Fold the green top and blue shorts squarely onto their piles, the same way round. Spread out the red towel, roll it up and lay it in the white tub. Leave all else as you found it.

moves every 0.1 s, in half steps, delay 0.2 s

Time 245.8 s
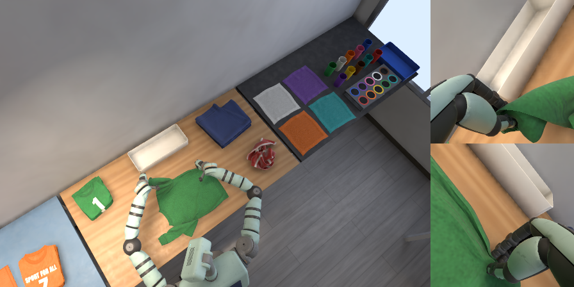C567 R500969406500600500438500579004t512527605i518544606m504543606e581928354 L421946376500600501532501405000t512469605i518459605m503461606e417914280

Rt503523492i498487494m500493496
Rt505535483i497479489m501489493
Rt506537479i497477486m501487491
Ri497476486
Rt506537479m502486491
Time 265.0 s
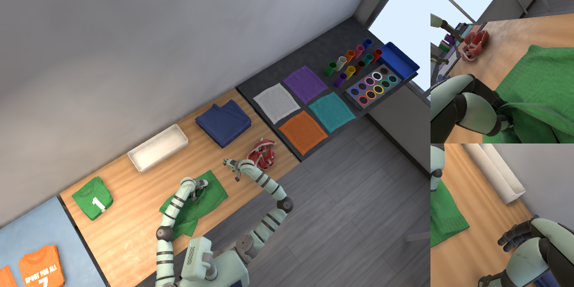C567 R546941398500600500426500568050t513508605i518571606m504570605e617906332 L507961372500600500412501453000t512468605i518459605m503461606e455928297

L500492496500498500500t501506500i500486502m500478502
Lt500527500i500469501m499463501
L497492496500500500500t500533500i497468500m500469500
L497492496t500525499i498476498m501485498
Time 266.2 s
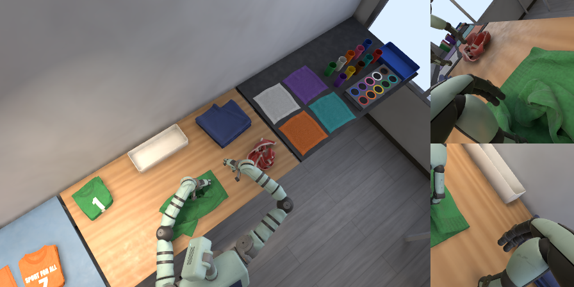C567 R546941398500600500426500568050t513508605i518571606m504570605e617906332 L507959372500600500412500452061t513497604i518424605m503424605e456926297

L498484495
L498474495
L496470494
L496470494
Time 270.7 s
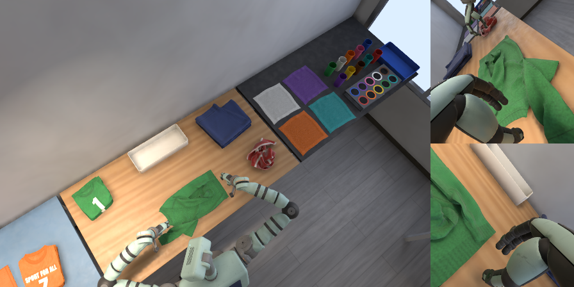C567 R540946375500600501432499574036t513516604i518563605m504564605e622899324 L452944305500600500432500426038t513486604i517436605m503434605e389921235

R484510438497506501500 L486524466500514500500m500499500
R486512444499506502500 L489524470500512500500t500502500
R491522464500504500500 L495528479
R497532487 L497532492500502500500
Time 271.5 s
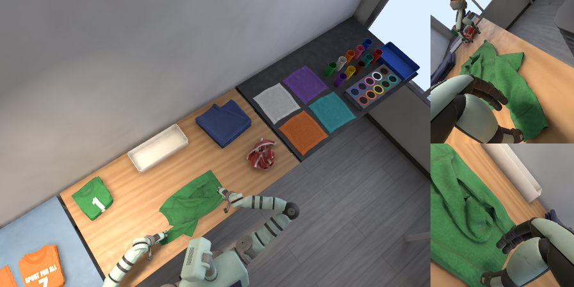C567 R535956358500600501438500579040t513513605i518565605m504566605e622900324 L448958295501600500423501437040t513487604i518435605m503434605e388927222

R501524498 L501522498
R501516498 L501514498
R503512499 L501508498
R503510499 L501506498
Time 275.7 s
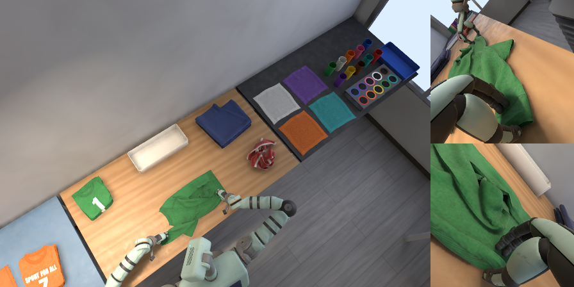C567 R535969359499600501438499579027t513520605i518560606m503560605e621906328 L449969296501600501423501437027t513481605i518441606m503442605e389934222

R500504500t499505500i500493500m500495500 L502502501t500495500i500507500m500505500
R500504500t499505500i500492500m500495500 Li500505500m500505500
Rt500506500i500492499m500495500 Lt500495500i500506500m500505500
R500504500t500506500i500493499m500495500 L502502501t500495500i500507500m500505500
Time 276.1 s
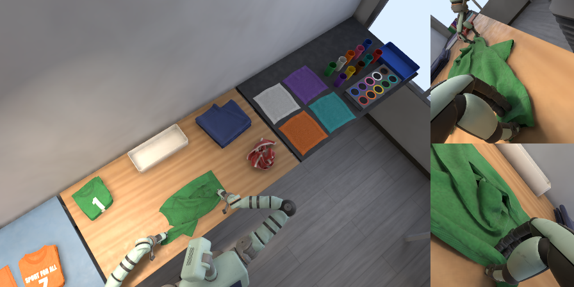C567 R534969359500600501438499579017t513525605i518554606m503555605e621906329 L449969296501600501423501437017t513477605i518449606m503447605e389935223

R500504500t500506500i500498499m500495500 L502500501t500495500i500506500m500505500
R500504500t500506500m500495500 Lt500495500i500507499m500505500
R500504500t500506500m500495500 L503500499t500495500i500507498m500505500
R500504500t500508499m500495500 Lt500494500m500505500
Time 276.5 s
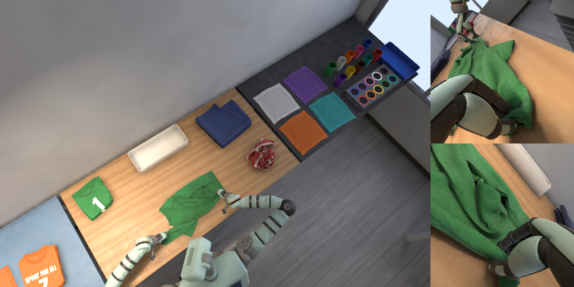C567 R534969360500600501438499579005t513531605i518548606m503549605e620907329 L449969296501600500423501436006t513472605i518455606m503453605e389935224

R499504502t500509498i500499500m500498499 L502500501t500493500m500505500
Rt501521491i499489496m501494497 L502500501t501494499
R502504501t504533482i499480491m501489494 L502502501t502479492i497514494m500507497
Rt505539476i498475487m501486493 Lt505465483i496522488m501511493
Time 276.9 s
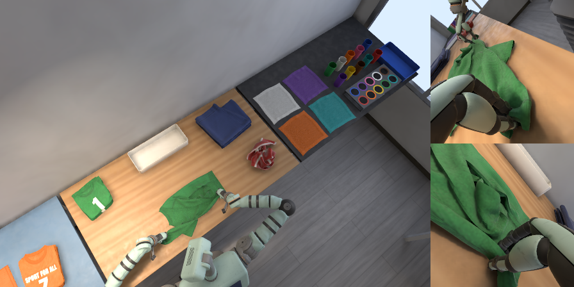C567 R533969360500600501438499579002t513533606i518549605m503547606e620908330 L450969296501600500423501437000t512471606i519458605m503458606e389935224

Lt506459475i495526484m502514491
Lt506459476m502513492
hold
hold
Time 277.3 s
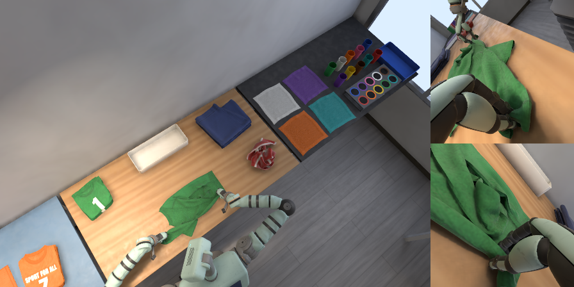C567 R533969360500600501438499579001t513534605i518548605m503547605e620908330 L450969297501600500423501437000t512469606i519459605m503459605e389935224

hold
R501500498 L504478502499498502500
L507456504499496502500
R501498498 L509446505500494500500
R503496499498500499500 L509444505500494500500
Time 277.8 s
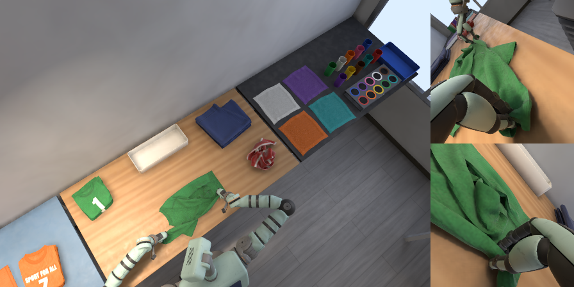C567 R533969360500600501438500579001t513534606i518547605m503547606e620908330 L451965297500600500424500435000t511469605i518459605m503459605e389932226

R501494498 L509446505500494500500
R501492498 L510446507500494500500
R501492498 L512448508500492500500
R501494498 L514450512500488500500
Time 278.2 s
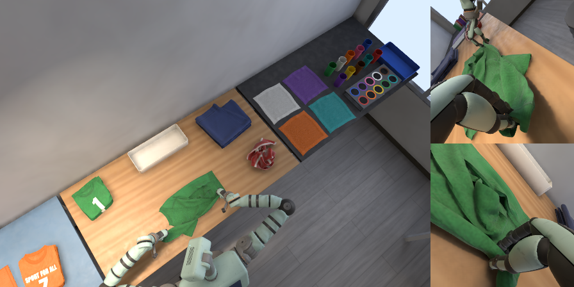C567 R533968360500600500438501579001t513534606i518547605m503547606e620907330 L452955299500600500426500432000t511469605i518459605m503459605e389927229

R500494500 L516450513500488500500
R500492500 L516450513500488500500
L516450513501486498500
R501494498 L516450513501486498500
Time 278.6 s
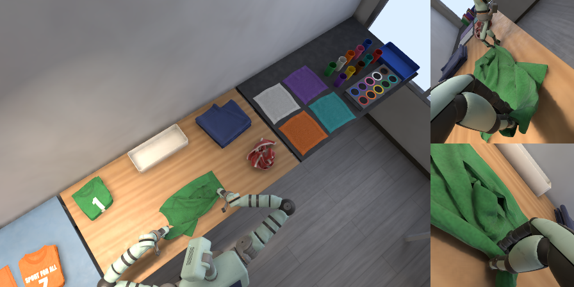C567 R533967360500600500438501579001t513534606i518547605m503547606e620907330 L455944301499600500432499426000t511468605i518459605m503459605e389920235

R501492498 L516450513500488500500
R500492500 L516450513500488500500
R500492500 L516450513500486500500
L516450513502486501500
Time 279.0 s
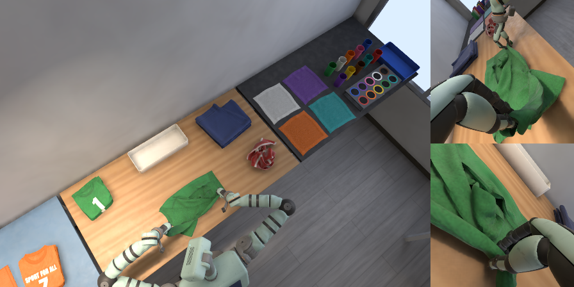C567 R533966360501600500438501579001t513534606i518547605m503547606e620907330 L459933305500600499440499420000t511468605i518459605m503459605e391913241

R501494498 L517452511502488501500
R499492497 L517450511501488498500
R498492499 L516450513501488498500
R500492500 L513452513500486500500
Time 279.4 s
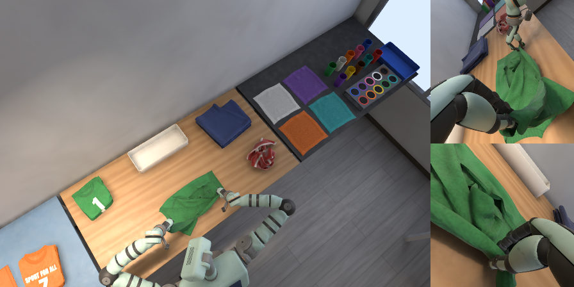C567 R533966361501600500438501579001t513534606i518547605m503547606e620906329 L462923308499600499448499414000t511468605i518459605m503459605e395905246

R500492500498500499500 L513456518500484500500
R497490501496500498500 L511460523502480501500
R496490503496500498500 L509464527502480501500
R496490503495500497500 L509464527503480499500
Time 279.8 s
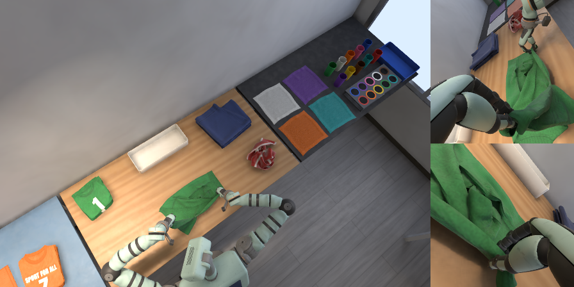C567 R533964361501600499438502579001t513534606i518547605m503547606e620906330 L465913312500600499459499409000t511468605i518459605m503459605e399897251

R496490503496500496500 L509464527502480501500
R496490503497500496500 L510464525500478500500
R497490501496500498500 L510464525500478500500
R497490501496500498500 L510464525502480501500
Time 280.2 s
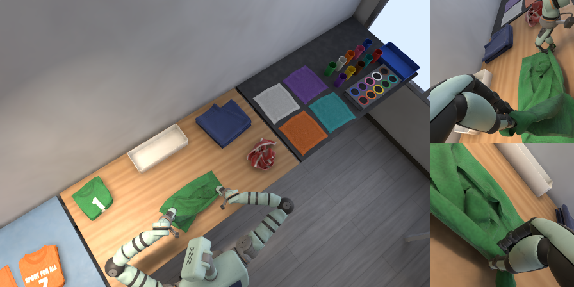C567 R532963362504600495438506578001t513534606i518547605m503547606e618908332 L467905319499600499474499403000t511468605i518459605m503459605e404889256

R496490503497500496500 L509464527503480499500
R496490503497500496500 L508466524503480499500
L504480513502488501500
L502492501
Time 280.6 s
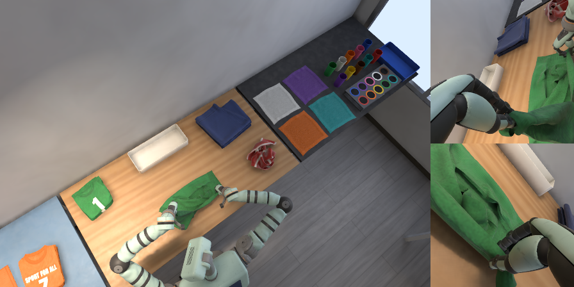C567 R531961363506600493438509578001t513534606i518547605m503547606e617909333 L470898325500600499490499401000t511468605i518459605m503459605e411882260

R499496497
hold
hold
R501496498
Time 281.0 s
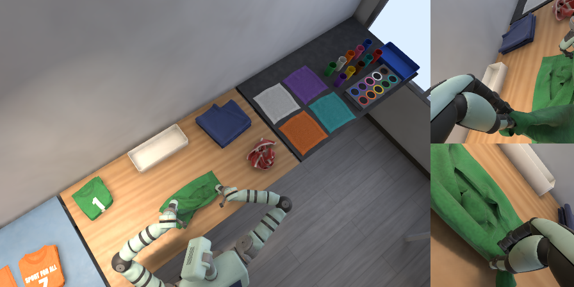C567 R531961363506600492438510578001t513534606i518547605m503547606e617909334 L470896326499600500493500400000t511468605i518459605m503459605e414880261

hold
hold
hold
hold
R499496497498500499500
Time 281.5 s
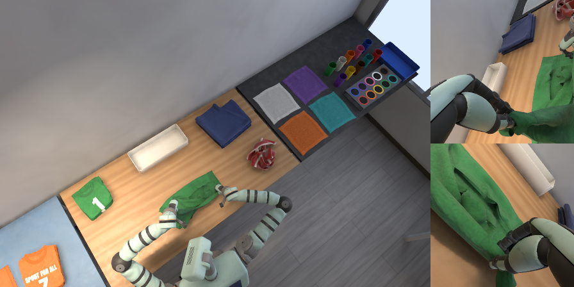C567 R531961363506600492438510578001t513534606i518547605m503547606e617909334 L470896327499600500493500400000t511468605i518459605m503459605e414880261

hold
R498496499 L499502511500498500500
R496494503499500497500 L496508525500496500500
R495494506497502496500 L497510532
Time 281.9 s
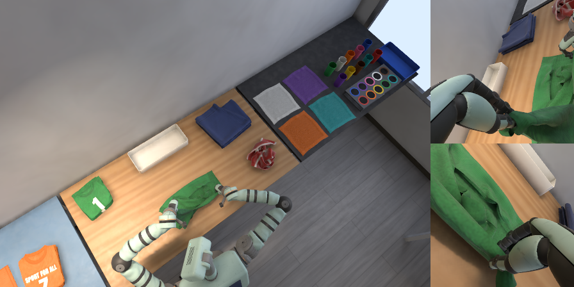C567 R531961363506599491438511578001t513534606i518547605m503547606e616909334 L470896327499600500493500400000t511468605i518459605m503459605e414880261

R495494506 L496512534501496498500
R496494504498500499500 L497510532
R494492504496500498500 L498510530500496500500
R494492504497500496500 L497510532500496500500
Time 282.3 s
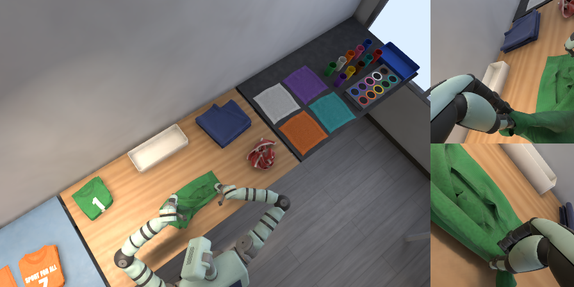C567 R530960365508599489439513578001t513534606i518547605m503547606e615911336 L469900336500600499496499400000t511468605i518459605m503459605e416882266

R494494504 L497512532502496501500
R495494506498500499500 L495512531502496501500
R495492506496500498500 L495510531503496499500
R494492504497500496500 L497510532503496499500
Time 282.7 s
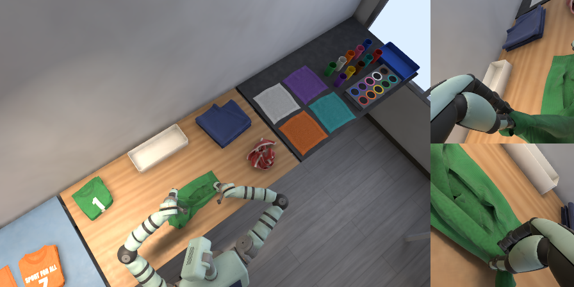C567 R529959366510599488439516578001t513534606i518547605m503547606e613912338 L469903343500600499499499400000t511468605i518459605m503459605e418884270

R494492504497500496500 L497510532500496500500
R494494504 L497510532500496500500
R496494504498500499500 L497512532
R496494504497500496500 L498512530502498501500
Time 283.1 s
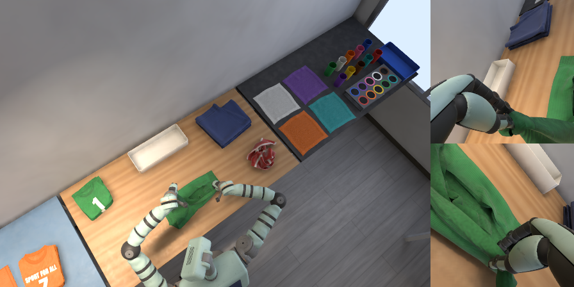C567 R528958368512598485440519577001t513534606i518547605m503547606e610913340 L468906350500600499502499400000t511468605i518459605m503459605e421886274

R494498504497500496500 L499514529
R494502504 L498514530
R496502504498500499500 L499514529
R496500503496500498500 L499514529
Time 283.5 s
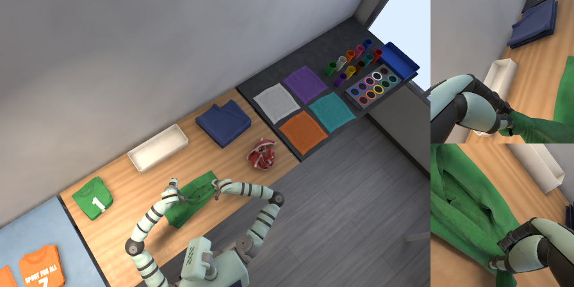C567 R527959369513598483440522577001t513534606i518547605m503547606e608915342 L468909358500600499503499400000t511468605i518459605m503459605e425889278

R496500503497500496500 L499514529
R496502504497500496500 L498514530
R494502504496500498500 L498514530
R494500504 L501514530
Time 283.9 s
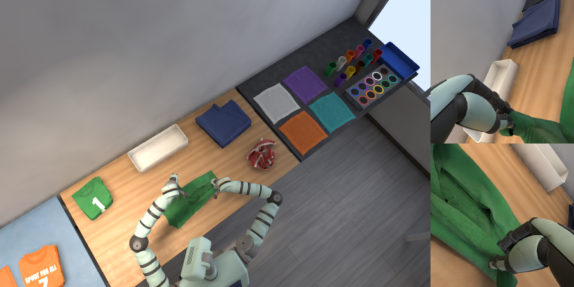C567 R526960370515597481441525577001t513534606i518547605m503547606e606916343 L468913365500600499503499400000t511468605i518459605m503459605e429892283

R496500503499500497500 L501514530
R496500503497500496500 L499514529
R496502504496500498500 L499516529
R494502504496500498500 L496516530
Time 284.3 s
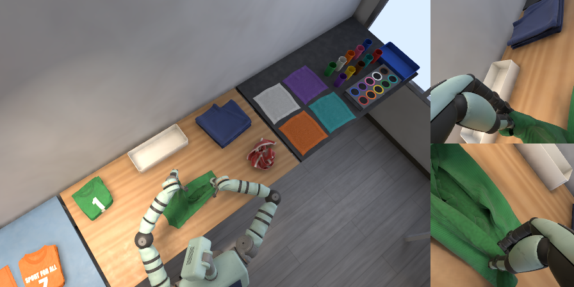C567 R525961372517596479441527576001t513534606i518547605m503547606e604917345 L468917373500600499503499400000t511468605i518459605m503459605e434895287

R495500502 L499514529
R497498501 L501508516
L501500503
hold
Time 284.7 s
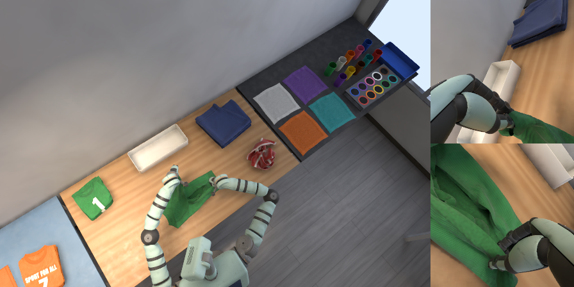C567 R524962373518596476441530575001t513534606i518547605m503547606e602918346 L468921380500600499503499400000t511468605i518459605m503459605e442898291

hold
hold
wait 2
L498496495
hold
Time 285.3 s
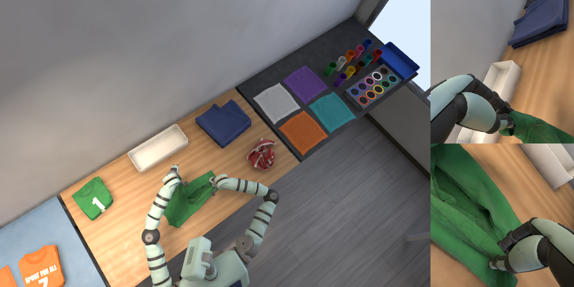C567 R524962373518596477441529575001t513534606i518547605m503547606e602918346 L468921381500600500503500400000t511468605i518459605m503459605e442898291

hold
R499496497499500497500
hold
R499496497500500500500
hold
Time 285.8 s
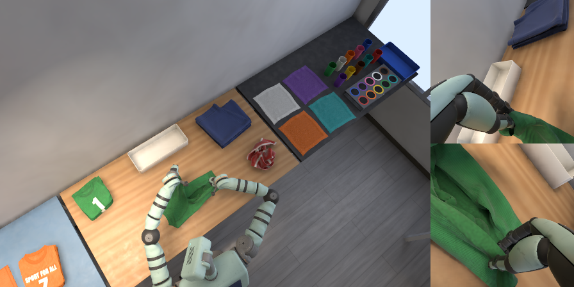C567 R524962373519595476442530575001t513534606i518547605m503547606e602918346 L467921380500600500503500400000t511468605i518459605m503459605e442898291

hold
hold
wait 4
R504498493502500501500
R506500488
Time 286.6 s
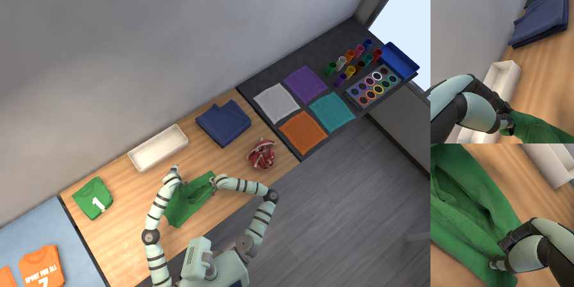C567 R524962373518595476442530575001t513534606i518547605m503547606e602918346 L467921380500600500503500400000t511468605i518459605m503459605e442898291

R507500486502500501500
R506500488502500501500
R506502488502500501500
R506502488502500501500
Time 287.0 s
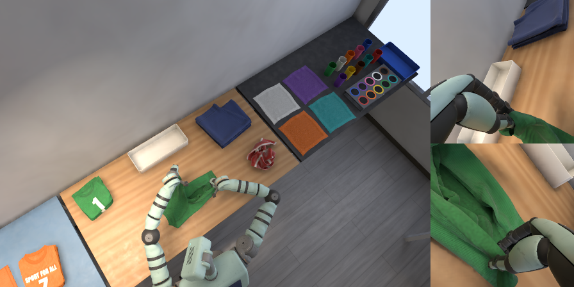C567 R526962371518596478441529576001t513534606i518547605m503547606e604918345 L467921380500600500503500400000t511468605i518459605m503459605e442898291

R507500486502500501500
R507500486502500501500
R506500488502500501500
R505500489502500501500
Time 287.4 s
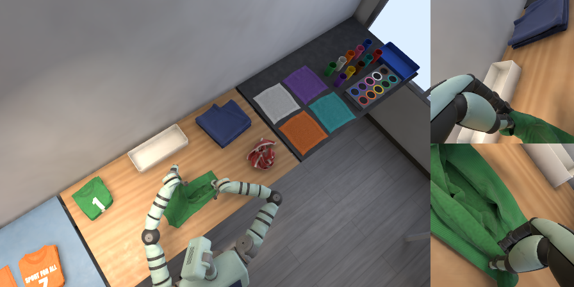C567 R527963368517596479441527576001t513534606i518547605m503547606e607917343 L467921380500600500503500400000t511468605i518459605m503459605e442898291

R505498491502500501500
hold
hold
hold
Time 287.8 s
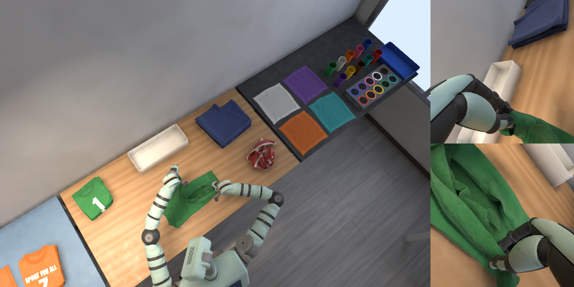C567 R528964367516597480441526576001t513534606i518547605m503547606e608916342 L467921380500600500503500400000t511468605i518459605m503459605e442898291

hold
hold
R497496496
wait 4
R501498498504500504500t505538477i498478488m501487493
R500498500509500509500t502523488i499489495m501497497
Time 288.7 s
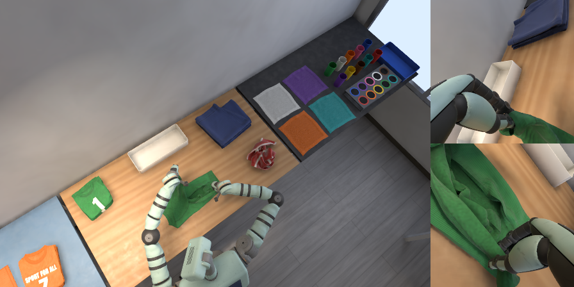C567 R528964367516597480441526576001t513534606i518547605m503547606e608916342 L467921380500600500503500400000t511468605i518459605m503459605e442898291

R500496500512500508500t500495498i500509500m500513500
R501496498512500508500t499475499i500522500m500521500
R499496497511500510500t499471499i499524500m500519500
R498496499511500510500t500477500m500514500
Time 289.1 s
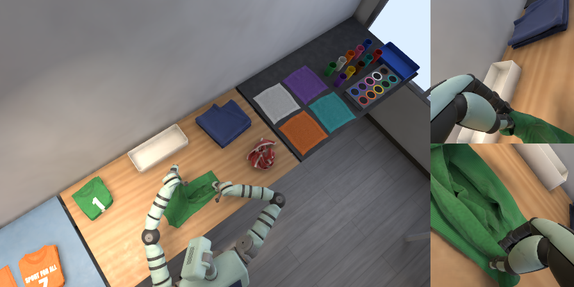C567 R528964368511598486440517578006t513533604i518551605m504553605e611915340 L467921380500600500503500400000t511468605i518459605m503459605e442898291

R500498500513500509500t500491500i500506500
R503498499513500509500t500498500m500503500
R501496498512500511500
R500496500514500512500i500499500
